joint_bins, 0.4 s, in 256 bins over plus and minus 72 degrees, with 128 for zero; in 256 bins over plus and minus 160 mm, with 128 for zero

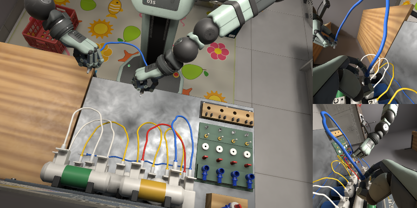R joints 154 48 33 106 7 -33 -99, 530 -153 376, 46 19 -87, 5 97 24, 1, tips 13 29 90, 15 48 91, 5 38 52, -8 36 47. L joints 139 23 46 106 12 -12 -87, 533 3 300, 44 -3 -90, -8 99 -7, 2, tips 14 -29 89, 19 -48 91, 6 -38 53, -8 -36 46. Torso joints 726. Base. Camera 860 40 956, -41 2 -91, -17 98 10

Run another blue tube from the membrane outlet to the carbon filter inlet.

112 122 130 111 118 120 123 0 128 128 128 128 128 128 128 128 128 128 128 128 115 119 127 109 121 121 121 0 128 127 127 129 130 127 128 128 128 128 128 128 128 128 128 128
